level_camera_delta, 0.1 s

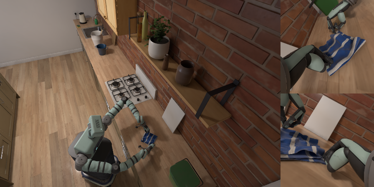R 188 1580 720, 26 82 52, 79 -48 37, 0, tips 18 37 67, 15 41 105, 5 37 63. L 123 1557 859, 0 100 0, -88 0 47, 0, tips 11 -39 101, 20 -41 105, 3 -42 105. Camera 1590, 2 73 68, 100 -3 0

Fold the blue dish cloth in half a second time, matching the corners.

R500506501500500500500t501500500i500499500m500500501 L501501500500500500500t498501500i500500500m500500500
